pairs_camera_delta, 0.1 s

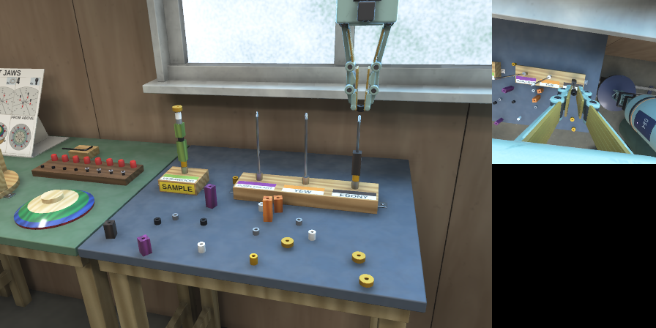R 256 -145 932, 4 91 41, 96 8 -28, 15. Base. Camera 515, -5 -91 -41

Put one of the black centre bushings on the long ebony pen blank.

position x=+0 y=+2 z=+1 rotation rx=+0.1 ry=+0.0 rz=-0.2 grip=-5 | base forward=+0 left=+0 turn_left=+0.0
